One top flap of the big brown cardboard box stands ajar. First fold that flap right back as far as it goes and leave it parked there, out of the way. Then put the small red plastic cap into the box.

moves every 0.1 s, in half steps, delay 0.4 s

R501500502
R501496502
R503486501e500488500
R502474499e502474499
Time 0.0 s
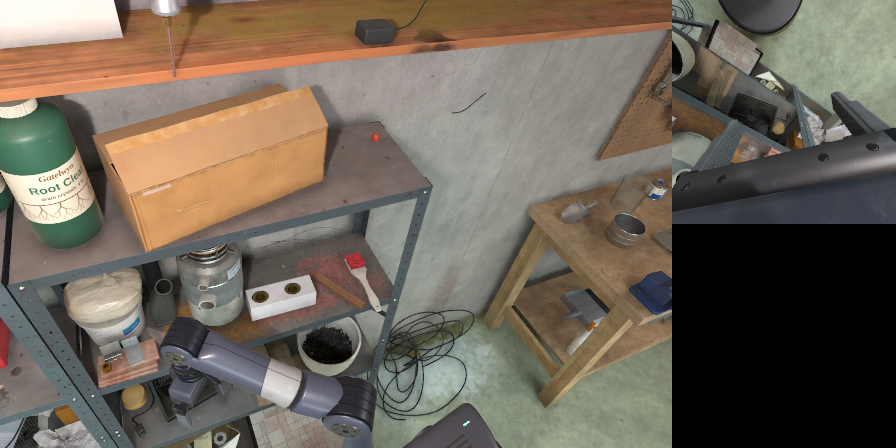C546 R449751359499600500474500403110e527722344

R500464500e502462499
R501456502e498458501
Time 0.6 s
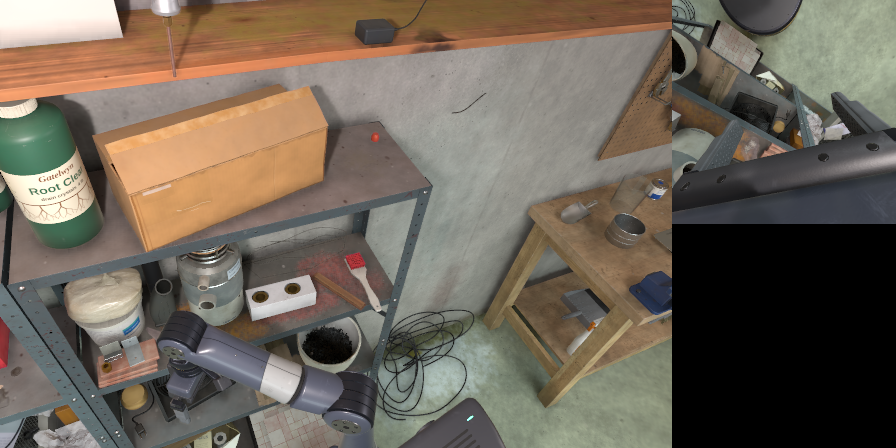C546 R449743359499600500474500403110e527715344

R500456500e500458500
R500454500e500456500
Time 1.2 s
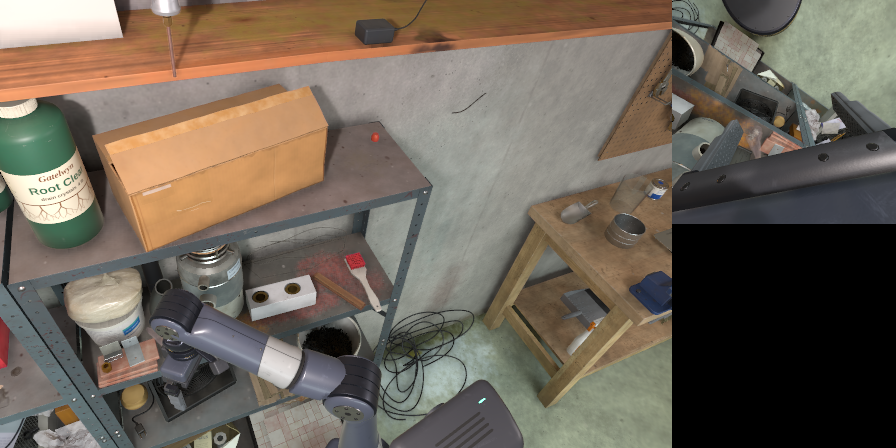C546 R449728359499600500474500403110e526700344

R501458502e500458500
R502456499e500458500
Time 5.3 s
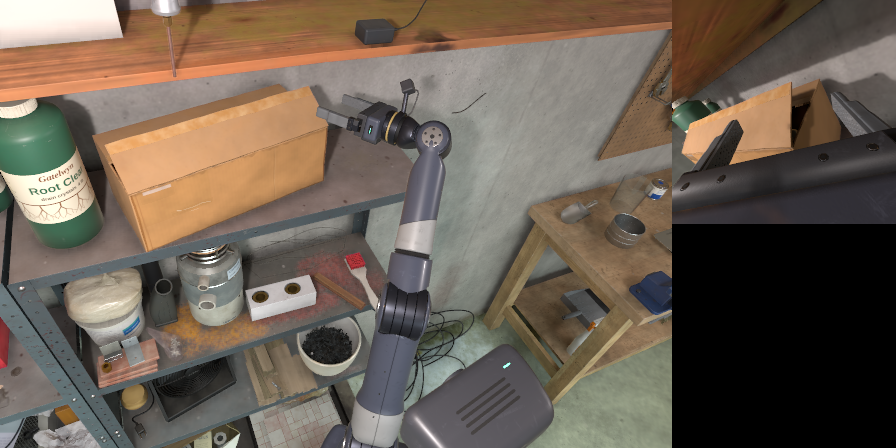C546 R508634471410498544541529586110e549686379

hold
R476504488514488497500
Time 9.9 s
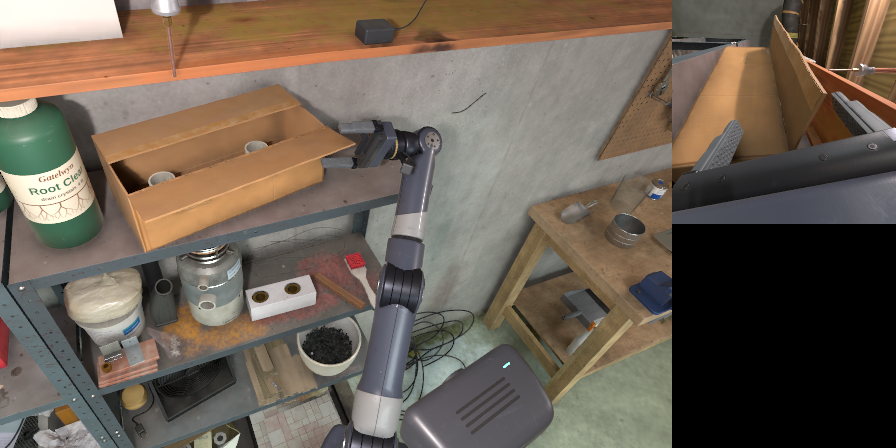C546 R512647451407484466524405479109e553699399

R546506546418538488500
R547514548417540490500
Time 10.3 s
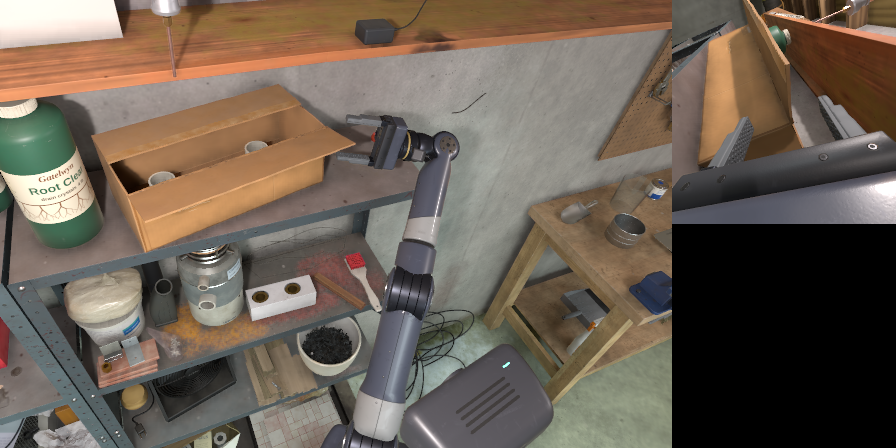C546 R520645459401484494514404524072e557693390

R552532546421552499500
R556536546426556504500
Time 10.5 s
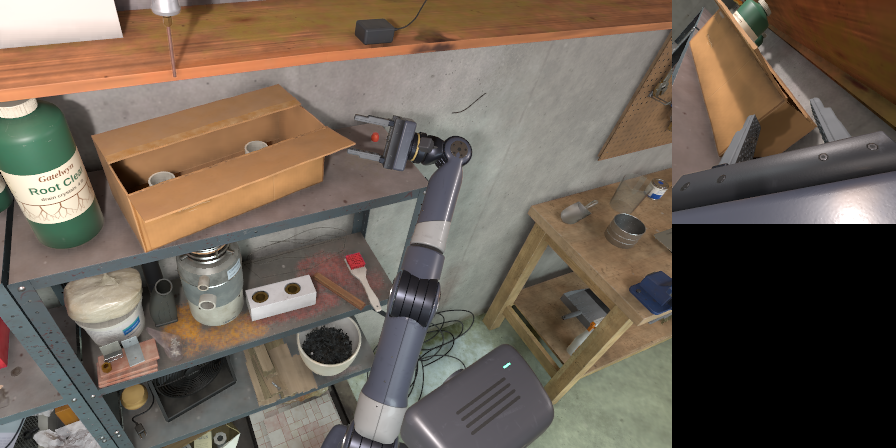C546 R525647465401489513516415550056e558690386

R556542546431560505500
R557548552436564505500
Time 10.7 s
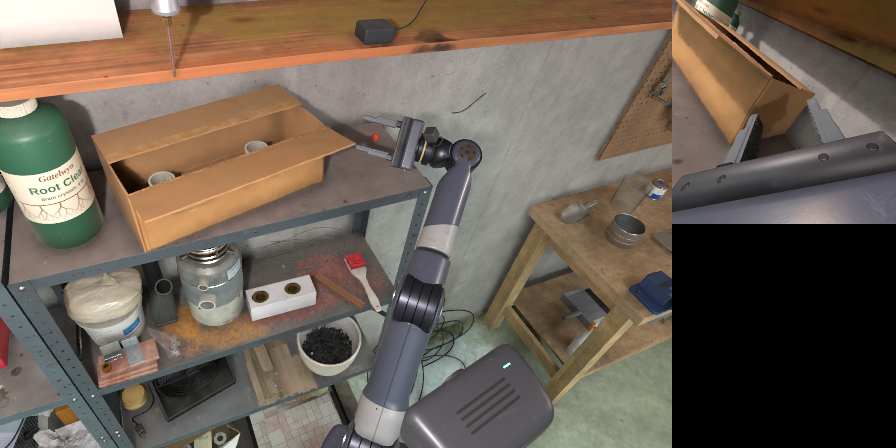C546 R530650470405497531525433570056e558688381

R556554557441566507500
R545560572450564507500
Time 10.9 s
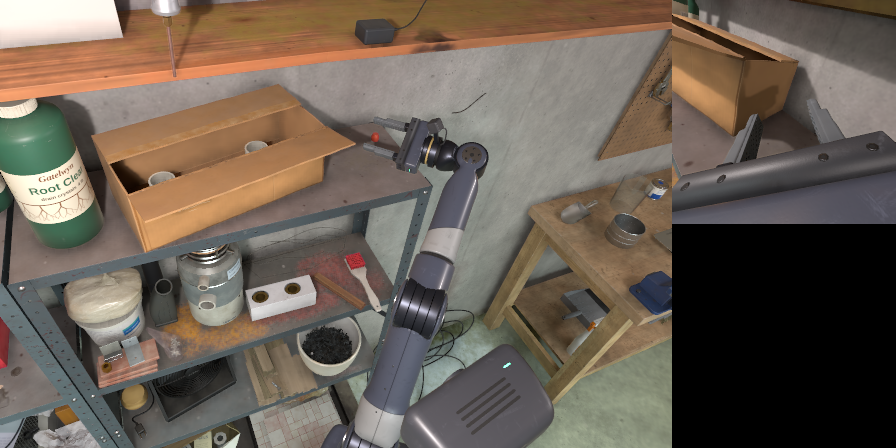C546 R536654475413508549541455579056e557686376

R528564582458560505500
R505554573474540502500
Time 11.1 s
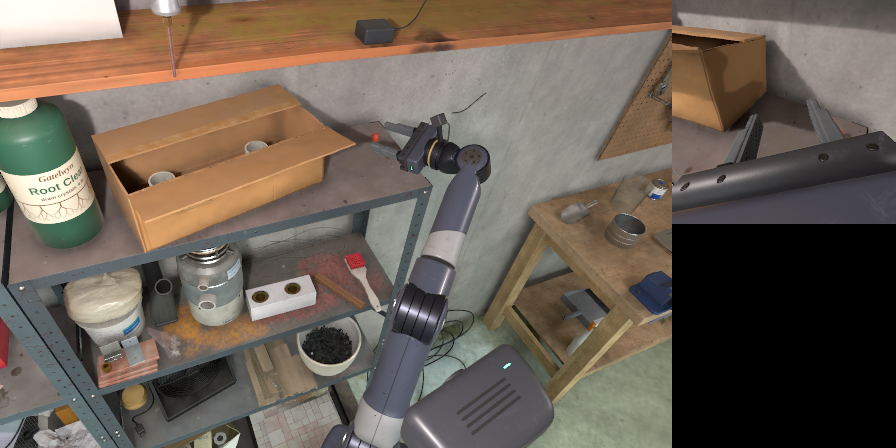C546 R543659481427520565561476576056e556684373

R492538555487520500500
R490516530496508500500
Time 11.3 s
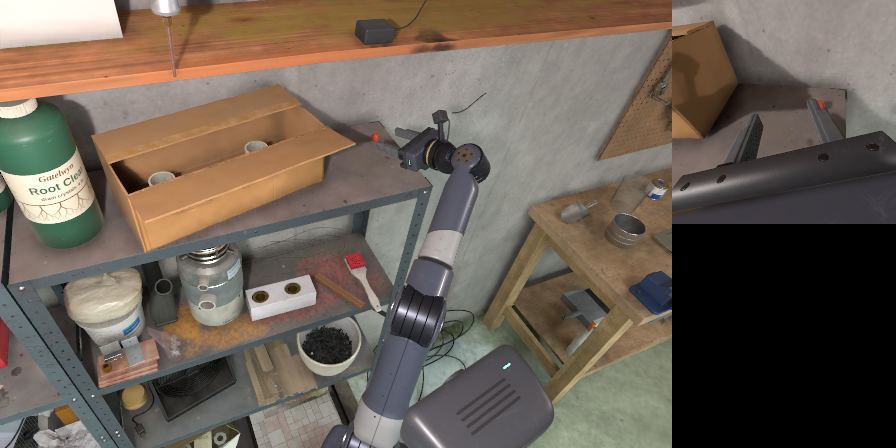C546 R549665488443532576578492562056e555684373

hold
hold
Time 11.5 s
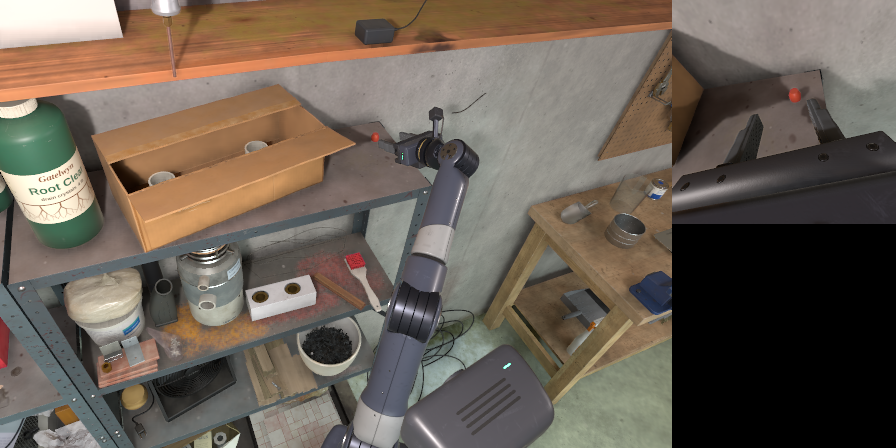C546 R550672497455540580587499549056e554686377

R498500496
hold
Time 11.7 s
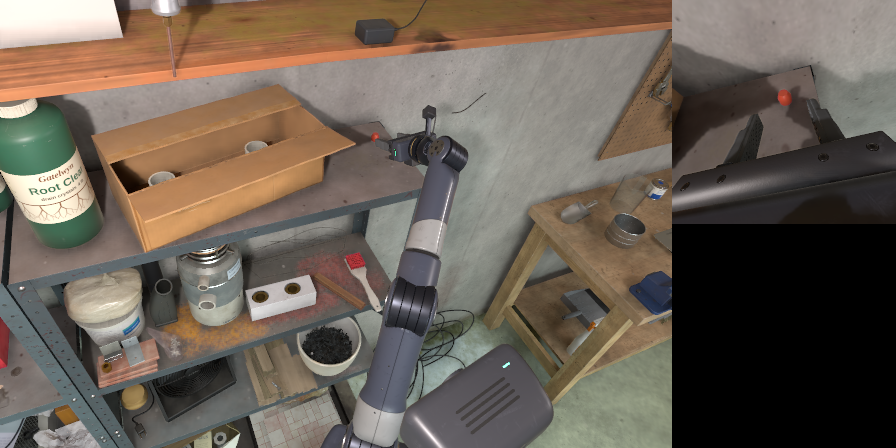C546 R549674501458542581589500546056e553687380

hold
R491506513502500499487
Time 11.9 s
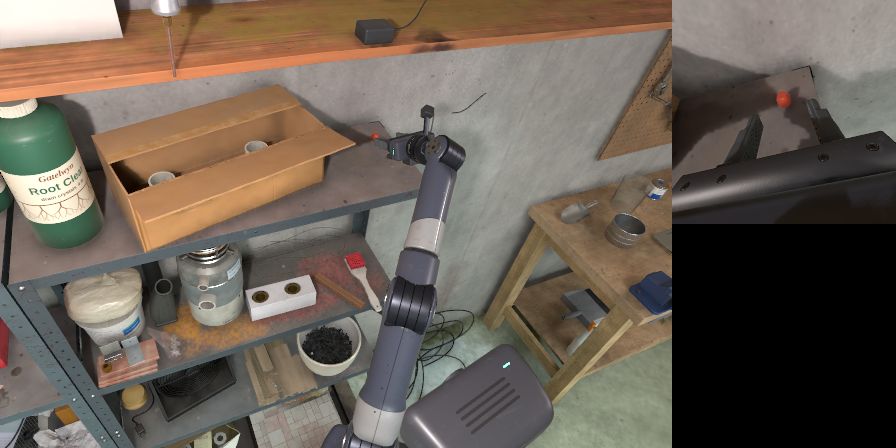C546 R549674500458541581589500546056e553687380

R483512529
R478518536
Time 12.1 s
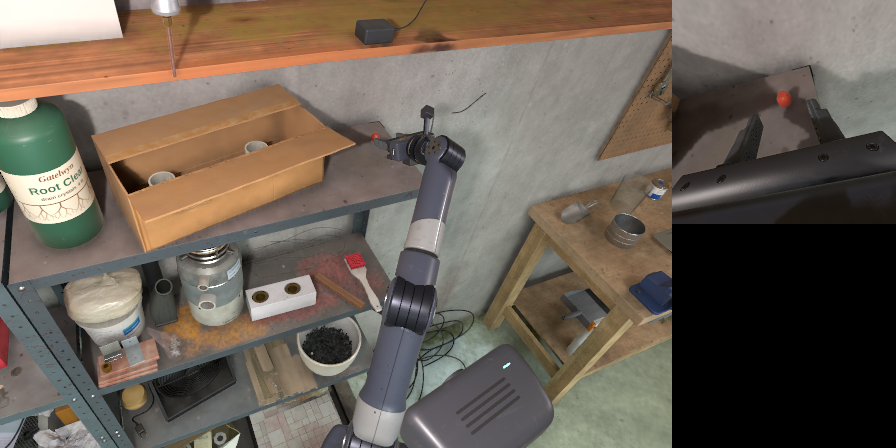C546 R549674500458541581589500546056e553687380

R479518535
R480514532500498500500
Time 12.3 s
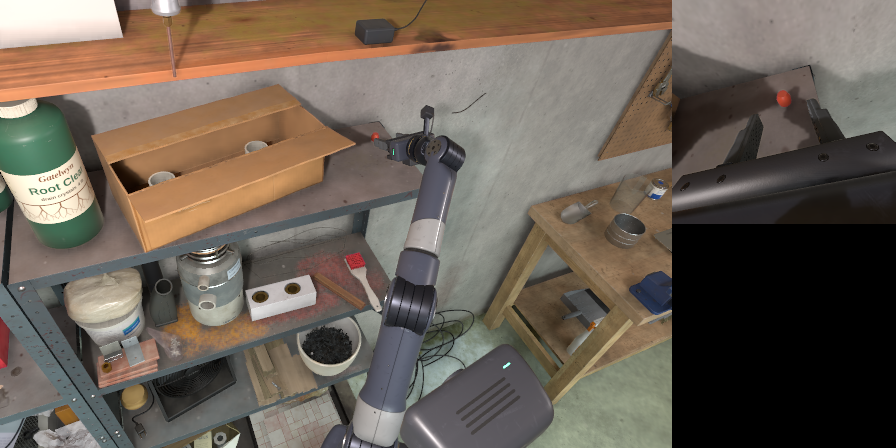C546 R548674501458541581589500546056e553687381

R480512528
R485510523500500500500
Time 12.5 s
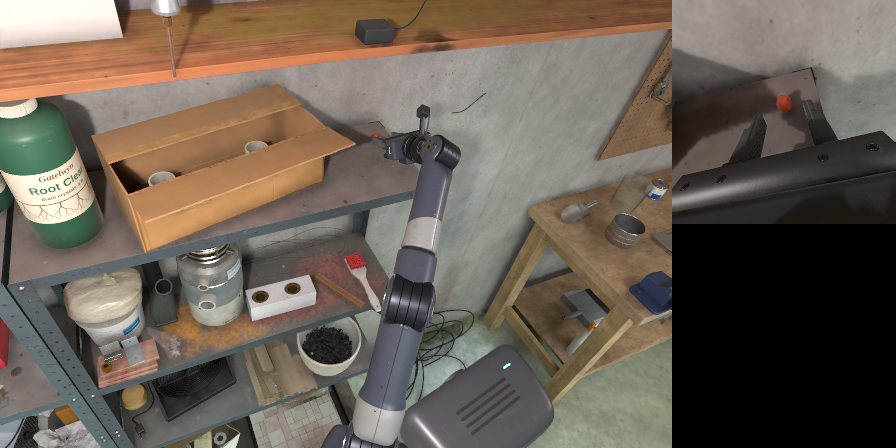C546 R546677505458541581589499546043e553689384

R488506520
R492502511
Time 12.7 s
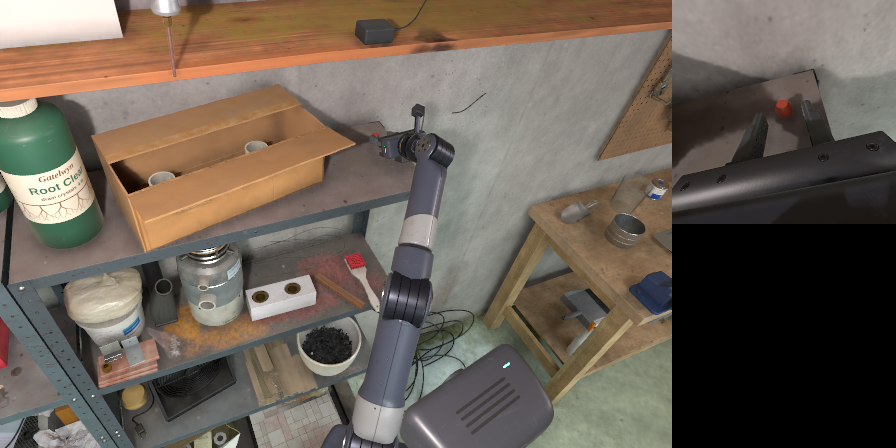C546 R544678509458541581588499547043e553691388

R497500504
hold
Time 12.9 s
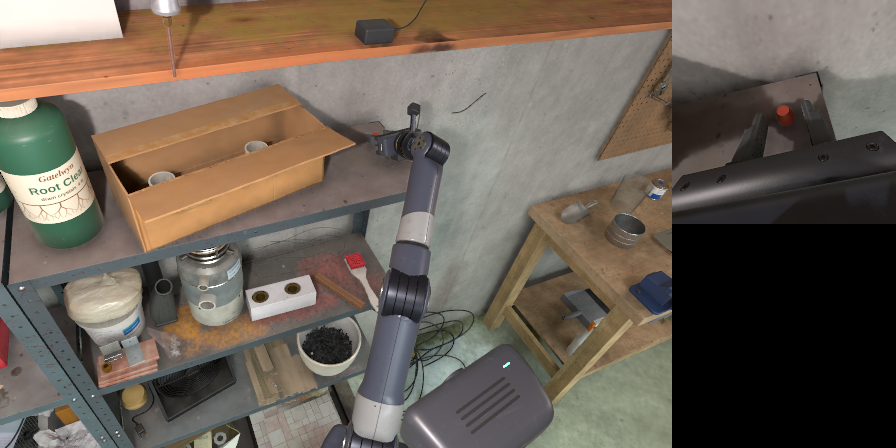C546 R543680512458541580588500547043e552693391

hold
R498498496500500500473
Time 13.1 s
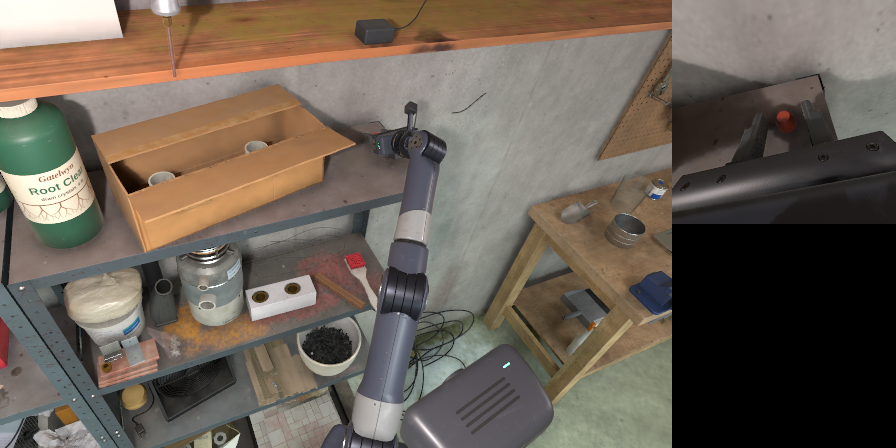C546 R542680514458542581588500547043e552694393

hold
hold
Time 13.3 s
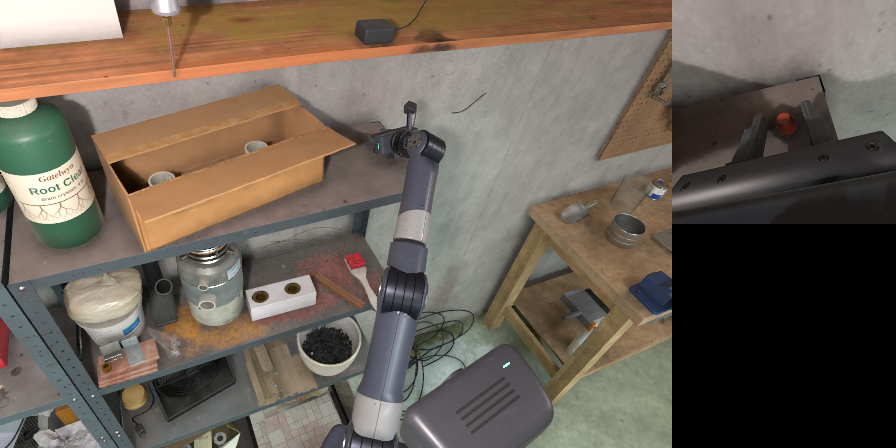C546 R542680514458541581588500547043e552694393

hold
hold
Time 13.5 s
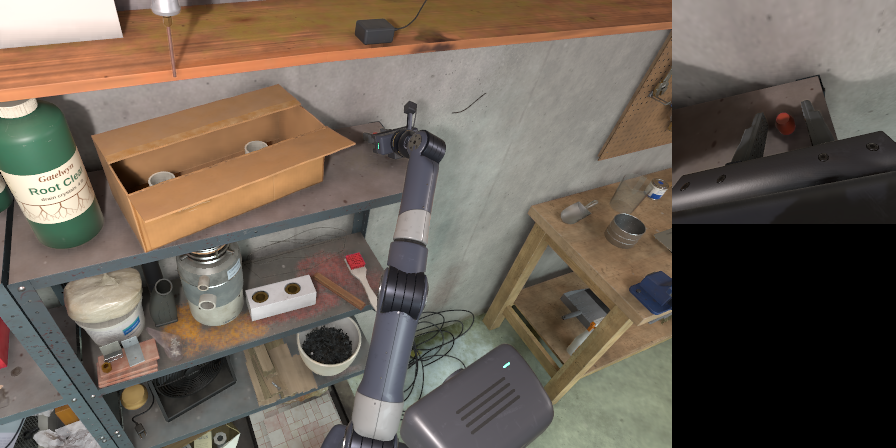C546 R542680514458541581588500547040e552694393

hold
R501496497
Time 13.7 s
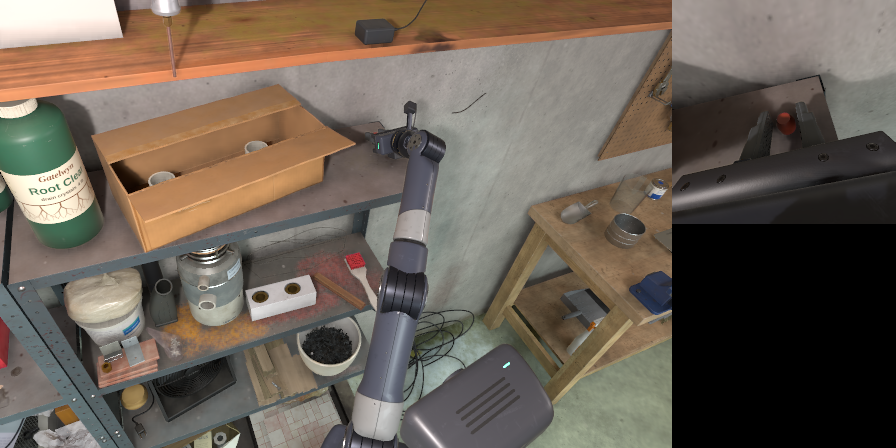C546 R542680514458541581588500547022e552694393

R506486486
R513474473
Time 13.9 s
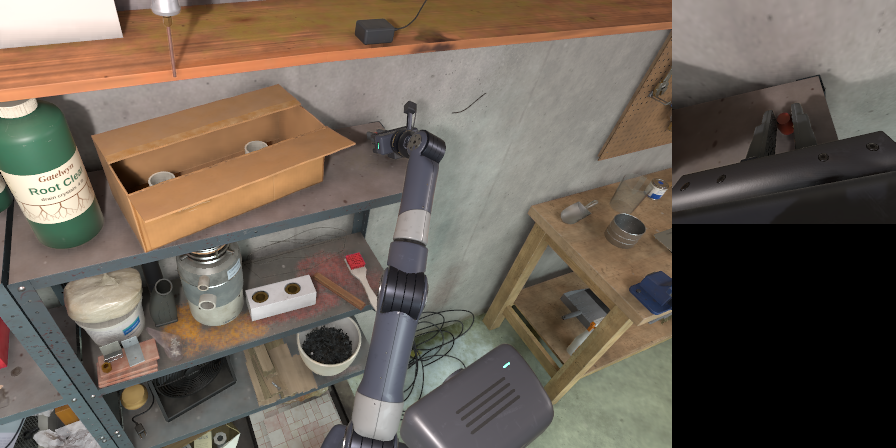C546 R542680514458541581588500547021e552694393

R521464456
R525464447
R526472449
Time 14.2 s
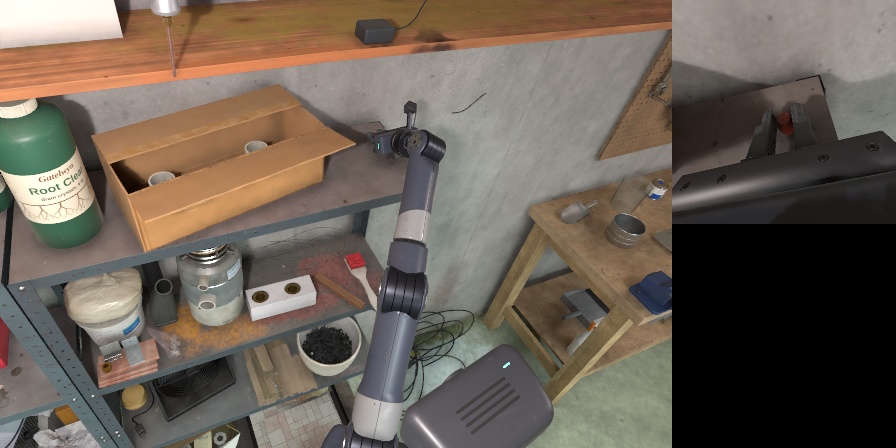C546 R542679514458541581588500547021e553694392

R518482460
R509492478
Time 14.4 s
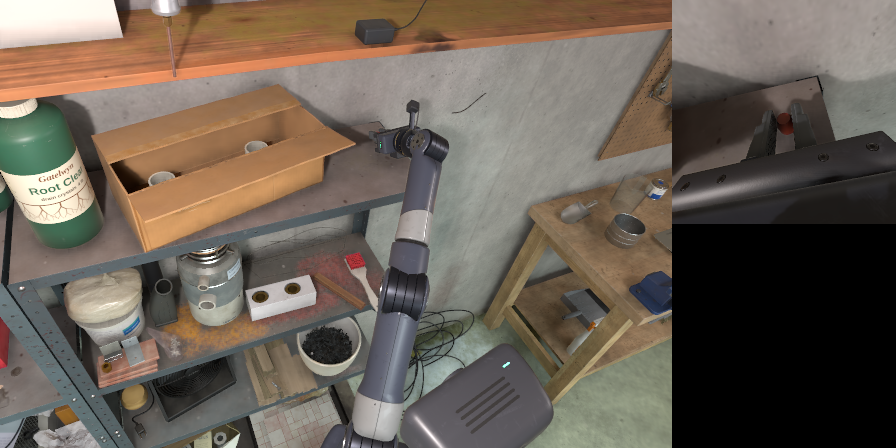C546 R544676510458541581588500547021e553692389

hold
hold
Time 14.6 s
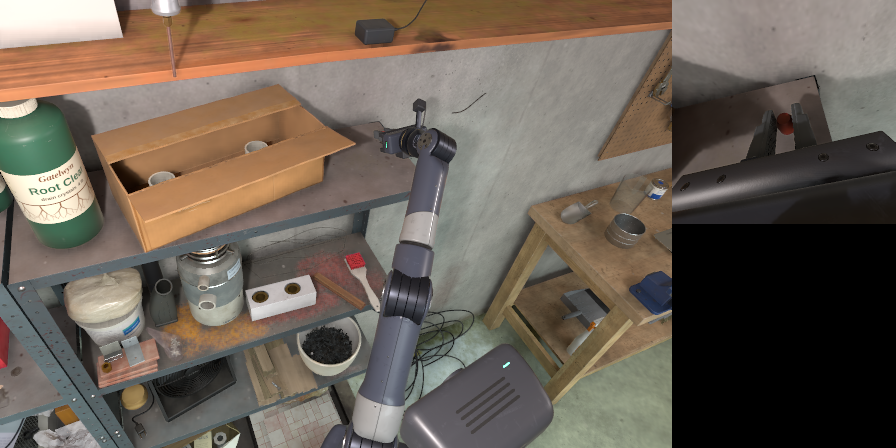C546 R547673504458541581588500547021e554689385

hold
R487478488502502504500
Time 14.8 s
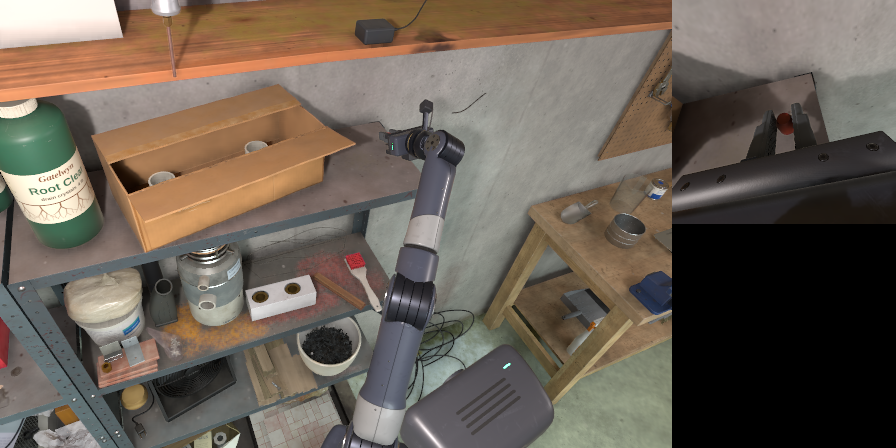C546 R549671501458541581588500547021e554688382

R476454479504504509500
R462428465508506512500
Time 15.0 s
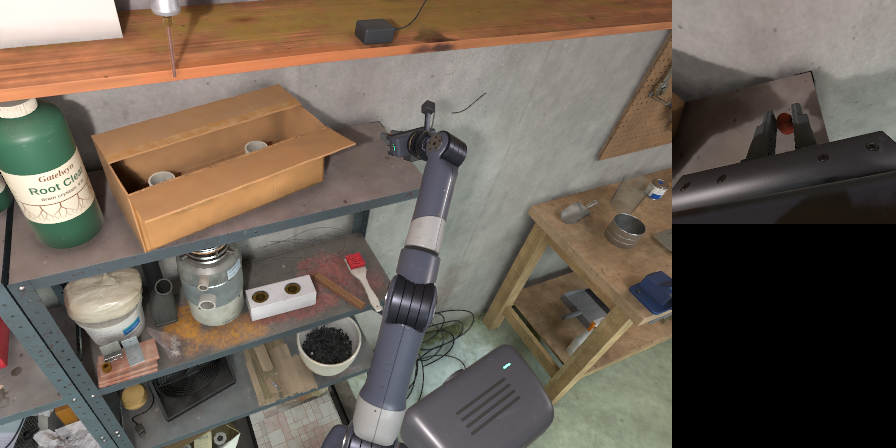C546 R549671501458541581588500547021e554688382

R454414458510506515500
R446402451513506518500
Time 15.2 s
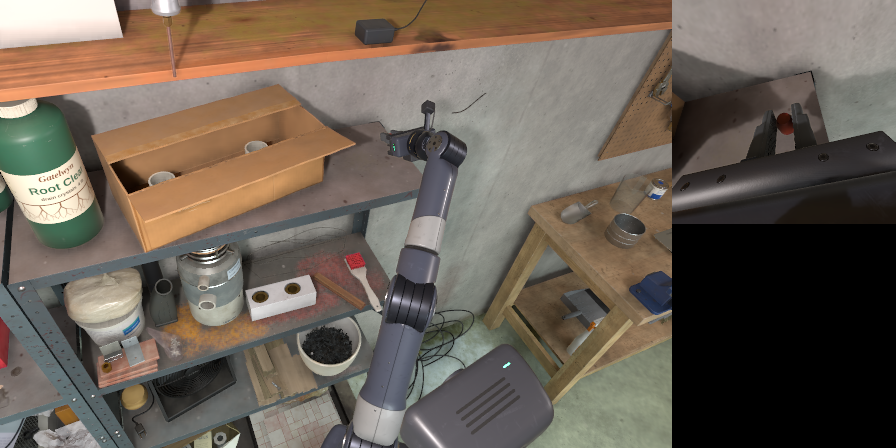C546 R549671501458541581588500547021e553688382

R441400449513504518500
R438402448514502515500
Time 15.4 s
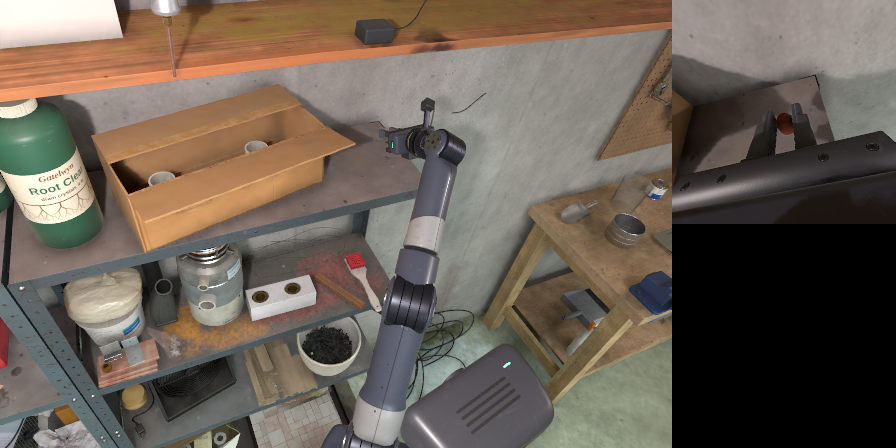C546 R545665498458538582589502545021e552686379

R434408448513500513500
R426414446514498506500
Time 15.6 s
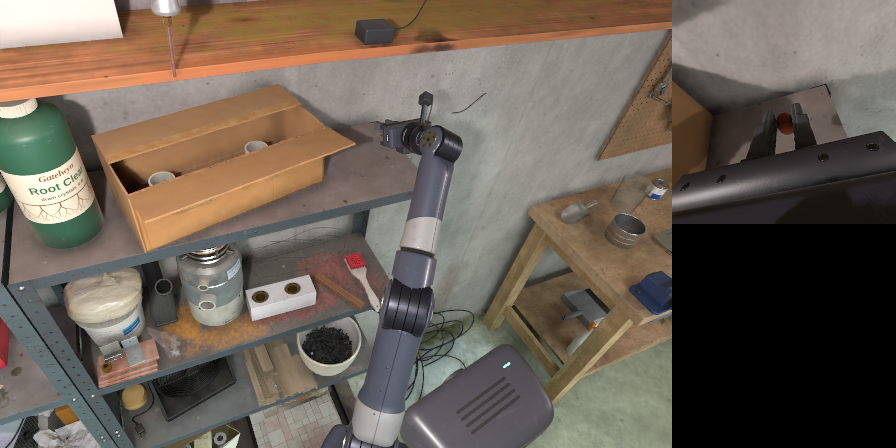C546 R540655493457532585590506543021e549684375

R416426444513496500500
R404446443511494495500
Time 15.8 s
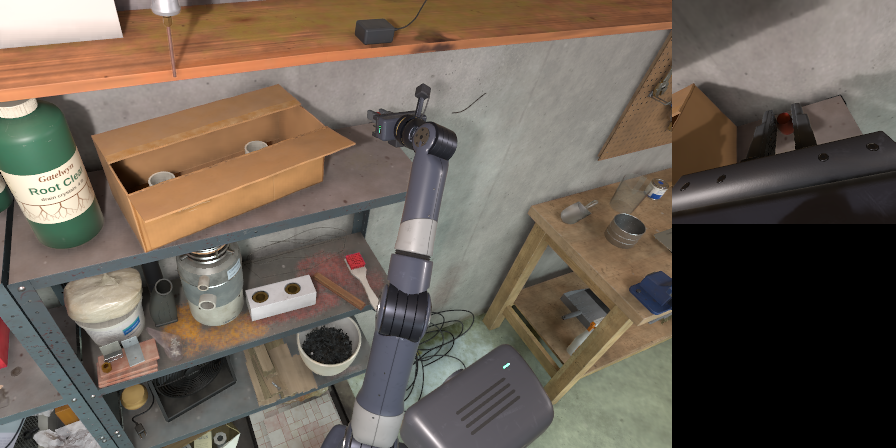C546 R534644487457525587590510542021e547683372

R398468444507490487500
R393490442503488483500
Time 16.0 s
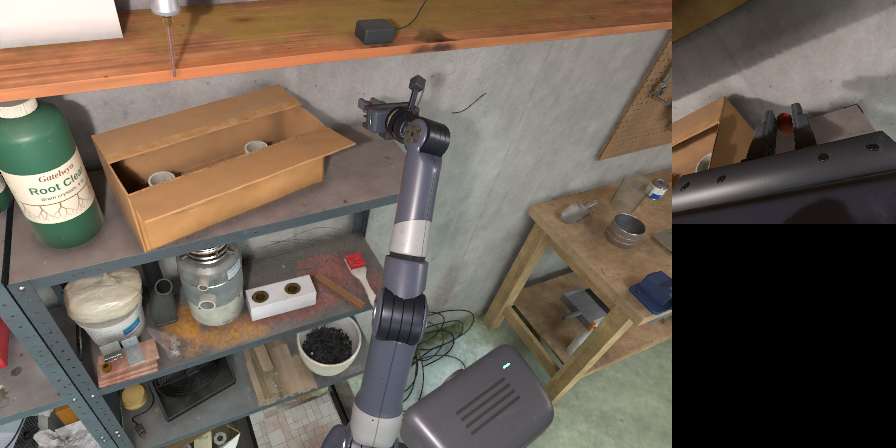C546 R526634482456519588590511543021e545682370

R388506442499486480500
R390522446496484479500
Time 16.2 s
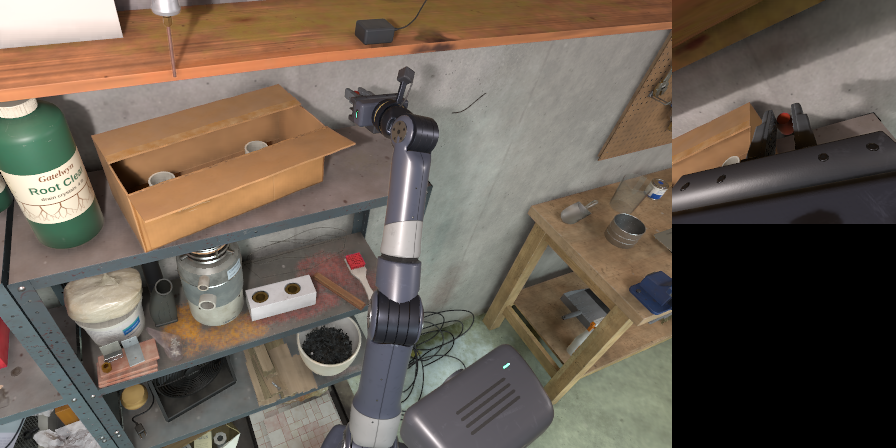C546 R517627476455515588589508545021e542681368

R389530448496482478500
R394538450491482478500
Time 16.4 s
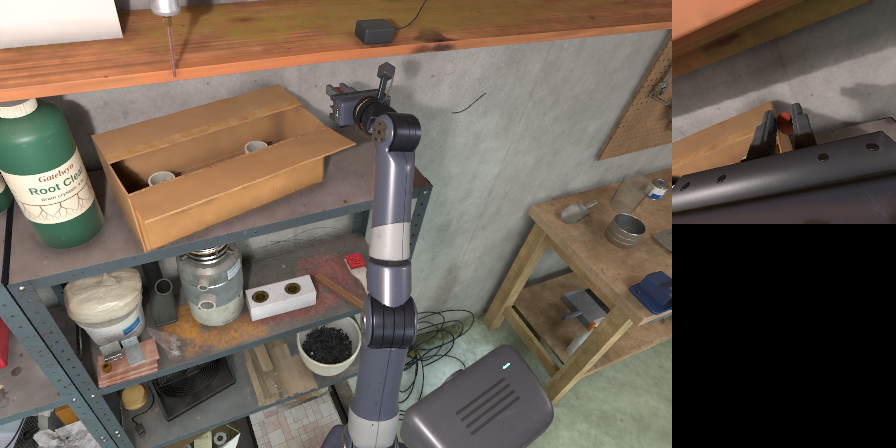C546 R506624470452516586588502548021e539681366

R404540456490484480500
R419536464490486485500
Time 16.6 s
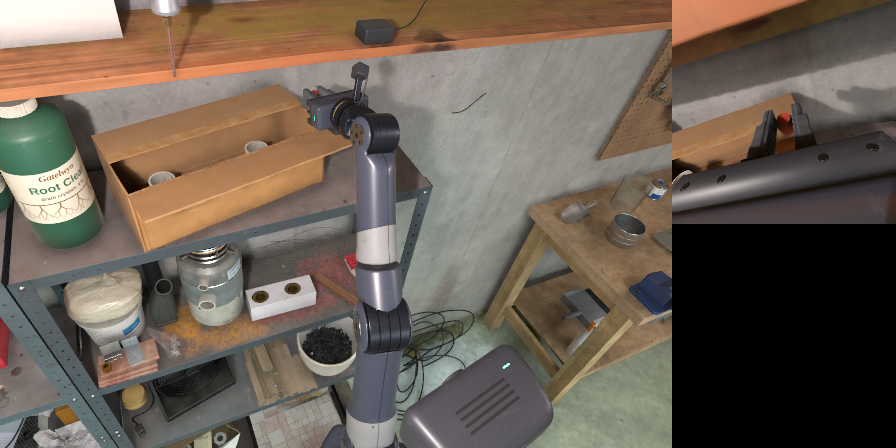C546 R494626464449520584585496552021e536680364

R437528473492488488500
R454522480494492492500
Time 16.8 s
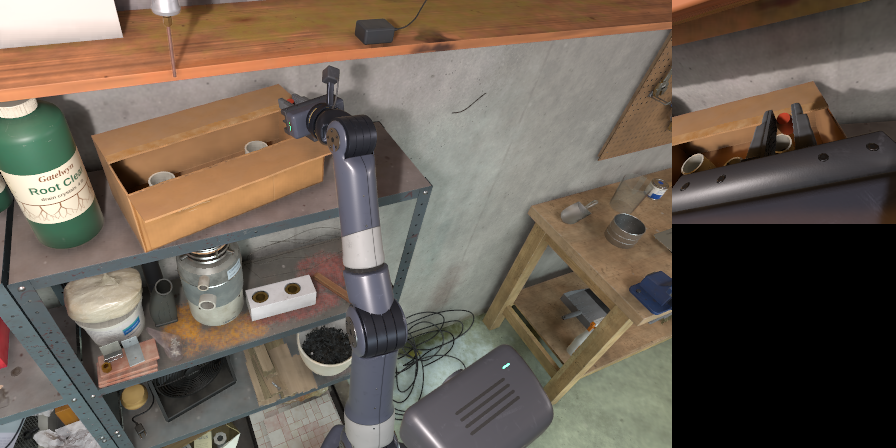C546 R482629458446526580581490558021e532681363

R465518484495494494500
R481510489
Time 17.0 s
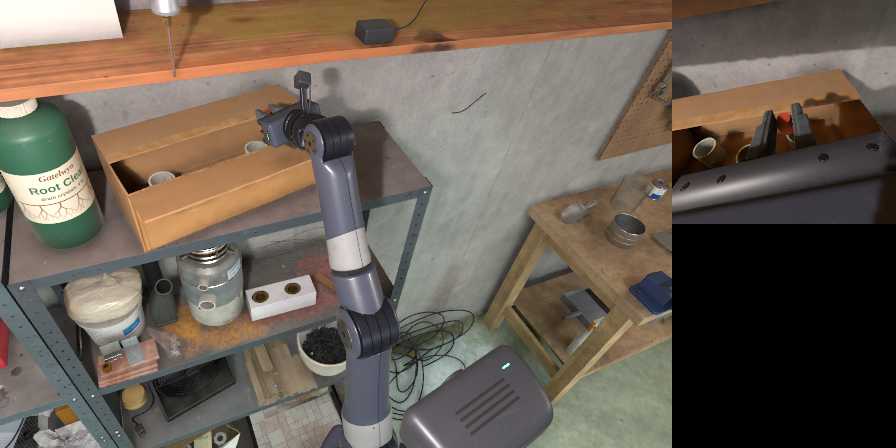C546 R472634454444533576577487563021e529681364

R494504496499498498500
hold
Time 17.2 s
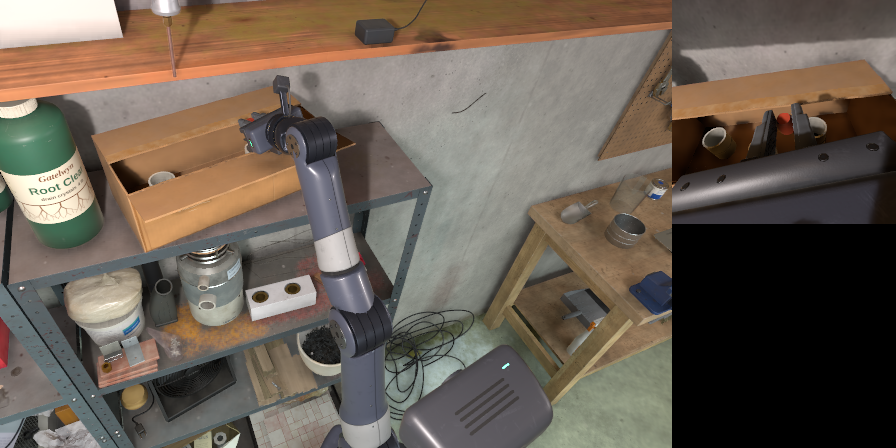C546 R465637451442537573574486566021e526682366

R503498501
hold
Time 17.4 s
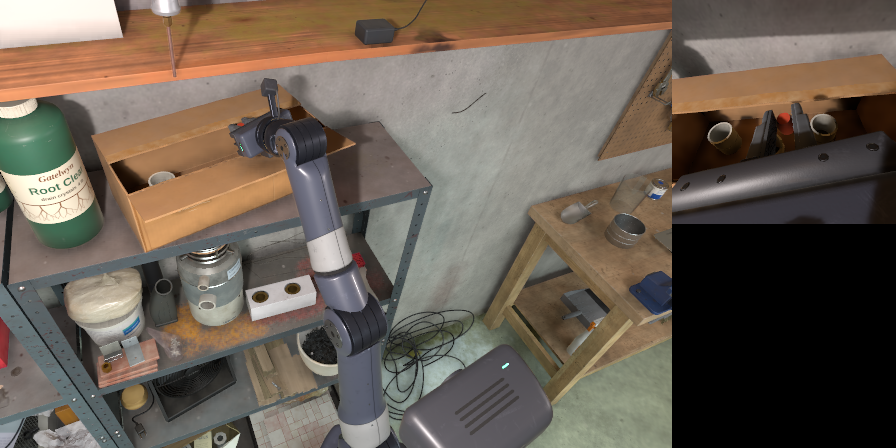C546 R462638450442539571572486567021e525682366

hold
hold
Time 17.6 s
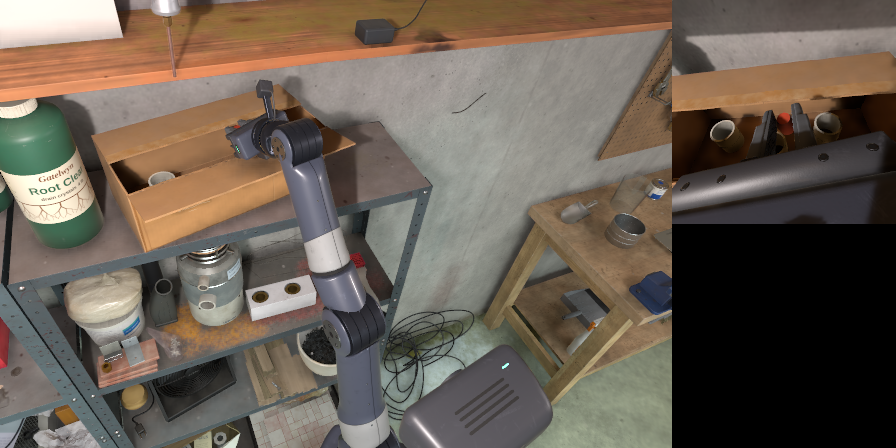C546 R462639449442540571572485568021e525683366

hold
R503500501
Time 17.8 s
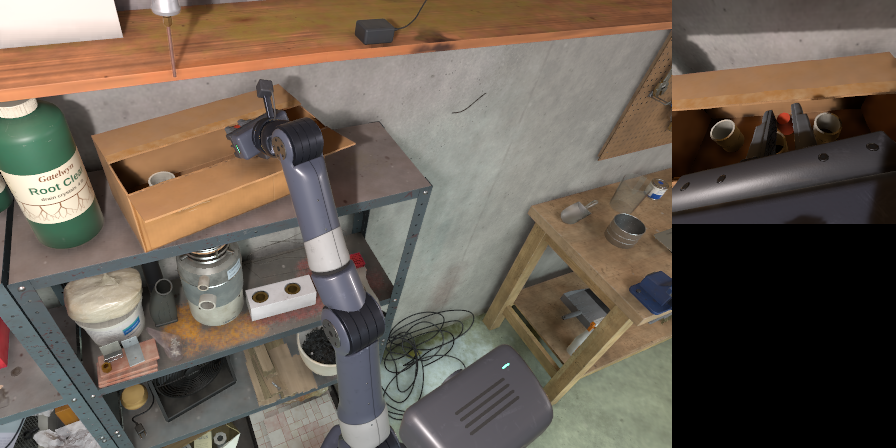C546 R462639450442540571572485568021e525683367

hold
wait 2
R502500499500500500539
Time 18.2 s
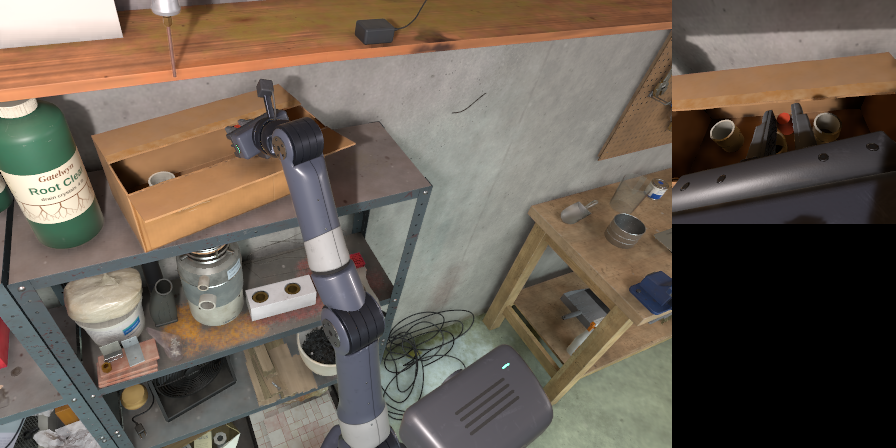C546 R462639450442540571572485568021e525683367

hold
hold
hold
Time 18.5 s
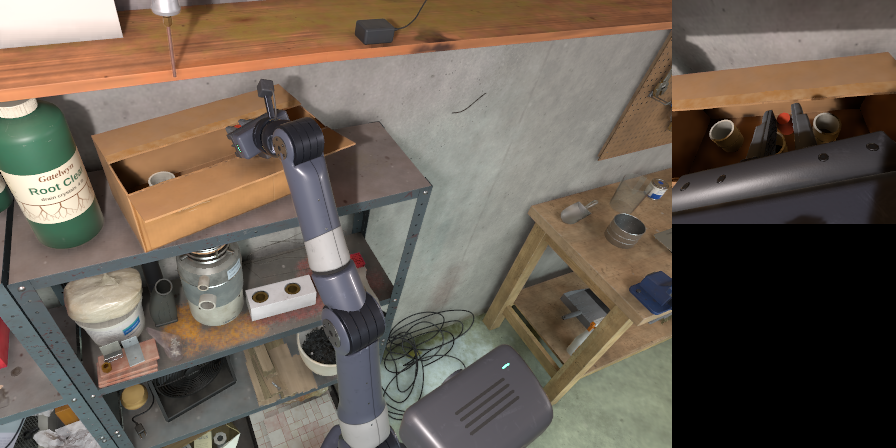C546 R462639450442540571572485568021e525683366

R500498500
hold
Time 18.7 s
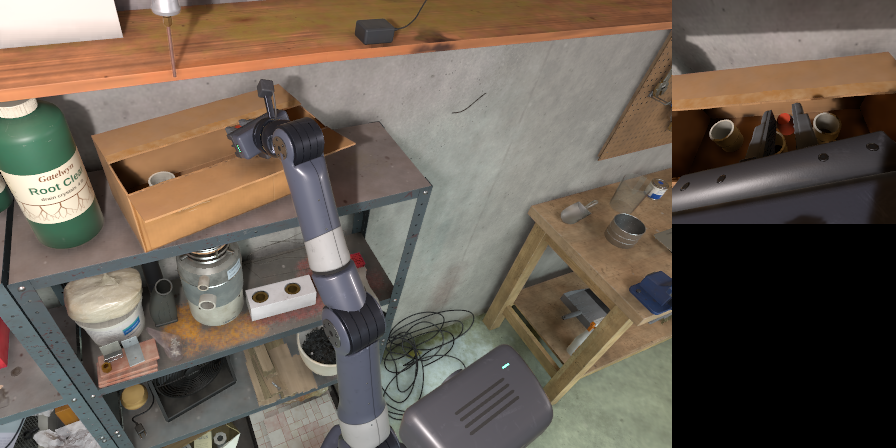C546 R462639450442540571572485568031e525683366

hold
hold
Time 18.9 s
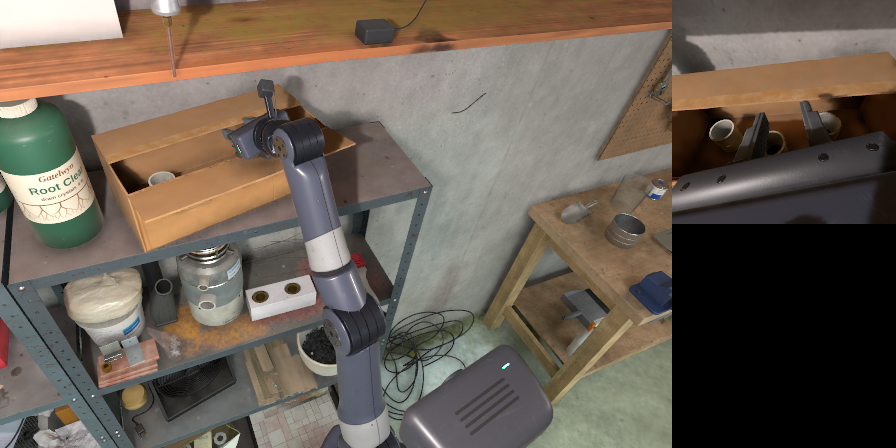C546 R462639450442540571572485568049e525683366

R507490492501500502500
R518474478504500504500
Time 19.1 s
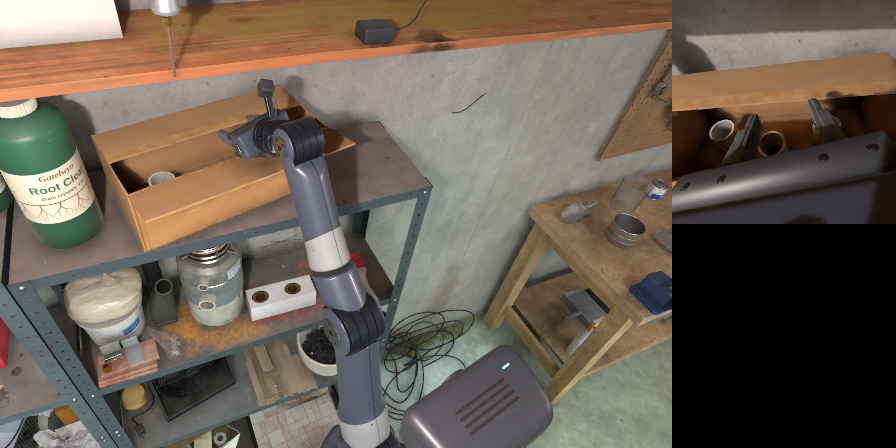C546 R462639450442540571572485568060e525683367

R532456457507500505500
R546442436510500506500
R558442424508500507500
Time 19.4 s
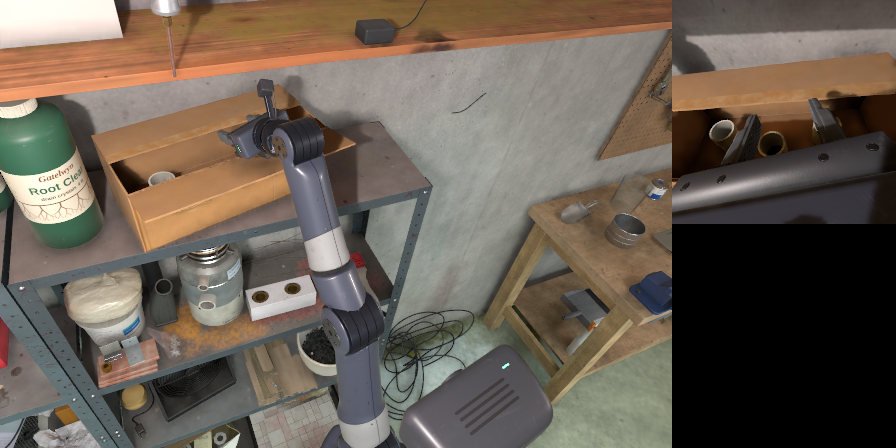C546 R462638450442540571572485568060e525683366

R562452418504500504500
R554466426
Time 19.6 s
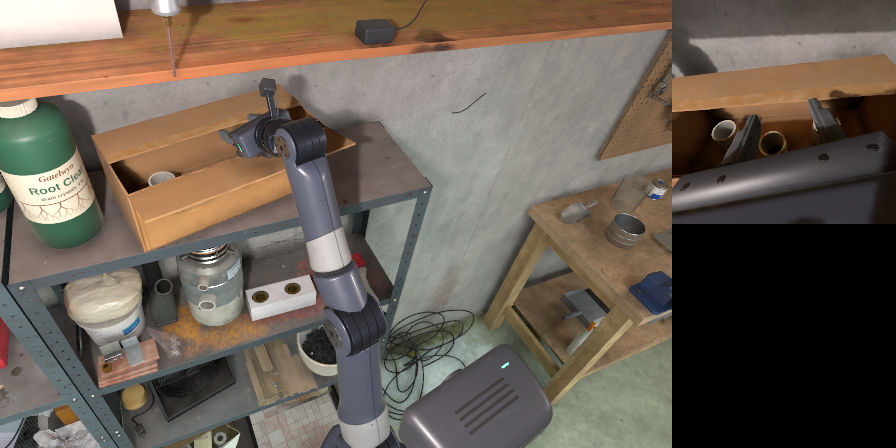C546 R464635447441537572572485567060e527681363

R541478444
R528488466501500497500
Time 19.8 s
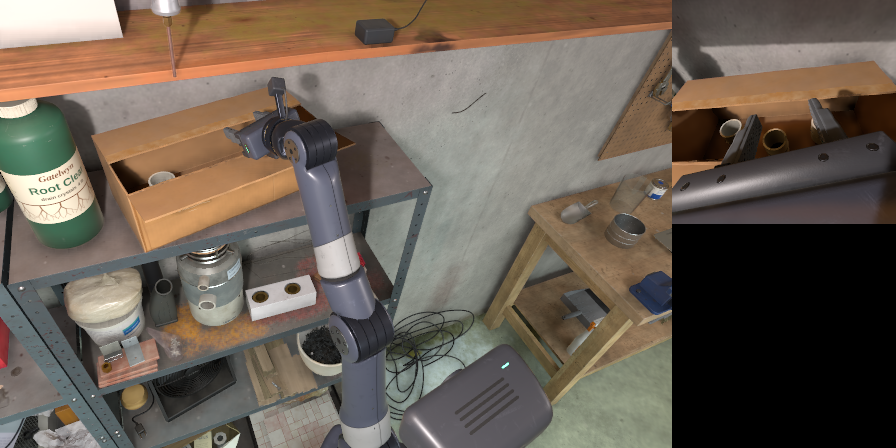C546 R470629439440533573573485567060e532679356

R512496487
hold
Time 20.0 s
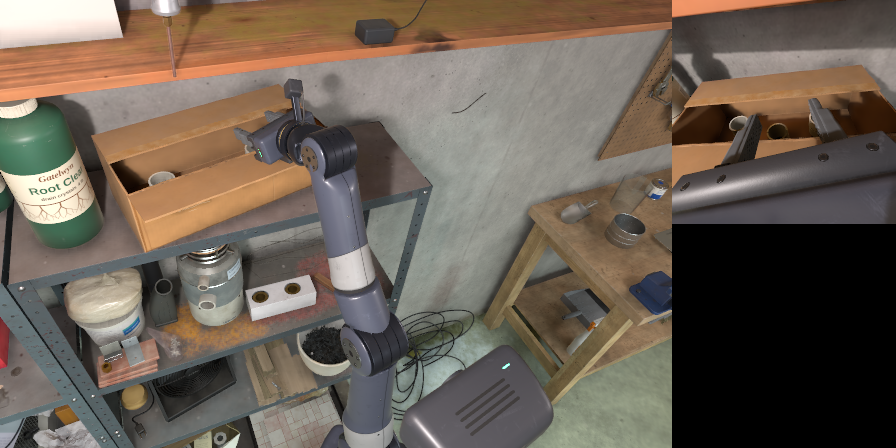C546 R476624430439531573573485567060e536678351

hold
R500500500
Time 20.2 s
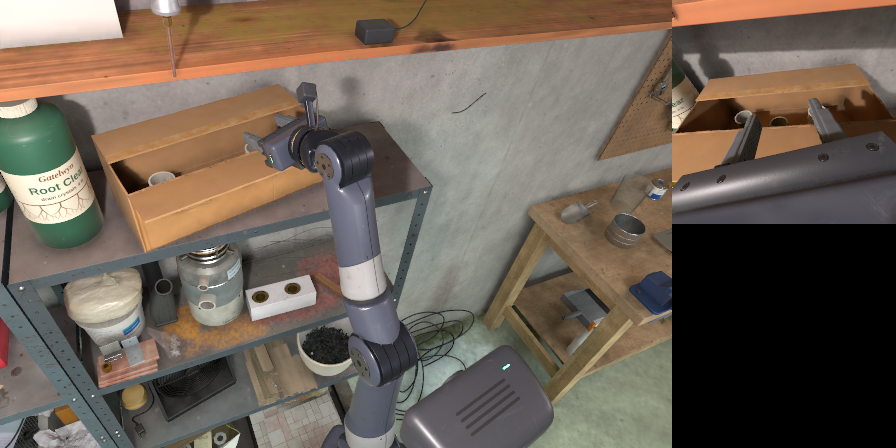C546 R480622425440531573573485567060e538678348

hold
hold
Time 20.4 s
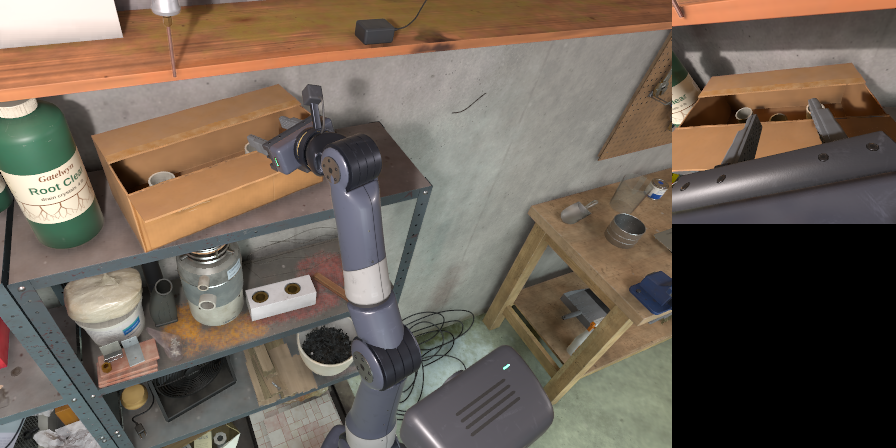C546 R481622424440531573573484567060e538678348

hold
hold
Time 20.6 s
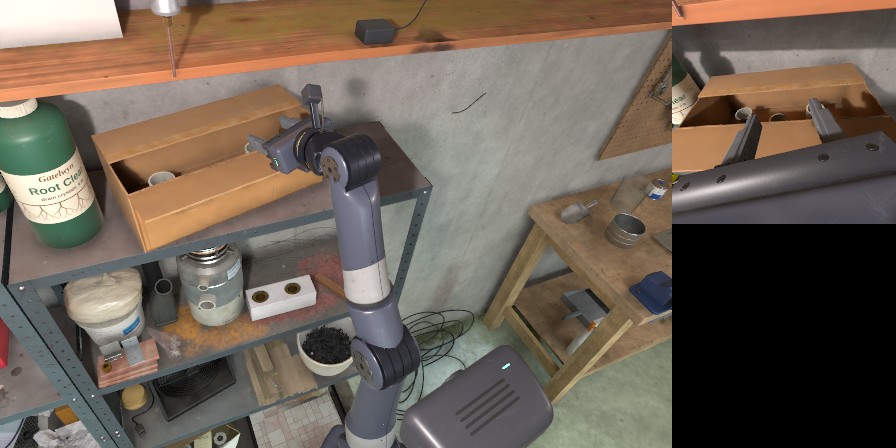C546 R481622424440532573573484567060e537678348

hold
hold
